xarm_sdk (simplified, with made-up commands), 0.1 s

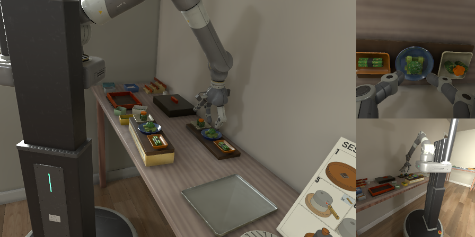R 216 -576 97, 11 -4 -99, 85 52 7, 42, tips 0 -34 176, 30 123 159, 0 32 178, -30 125 157. Base. Camera -891 -512 580, 91 8 -40, 13 -99 9
arm.set_servo_cartesian([215.8, -575.6, 96.9, 176.0, 5.4, 121.3])
arm.set_gripper_position(234)
arm.move_thumb(0.0, -33.7, 176.2)
arm.move_index(30.3, 122.7, 158.9)
arm.move_middle(0.0, 31.5, 177.8)
arm.move_ring(-30.3, 124.8, 156.9)
base.move(0.0, 0.0, 0.0)

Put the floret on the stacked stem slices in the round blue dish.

arm.set_servo_cartesian([215.6, -574.9, 102.7, 176.0, 5.3, 121.3])
arm.set_gripper_position(247)
arm.move_thumb(0.0, -37.7, 176.1)
arm.move_index(30.3, 124.4, 157.2)
arm.move_middle(0.0, 35.6, 178.2)
arm.move_ring(-30.3, 124.0, 157.4)
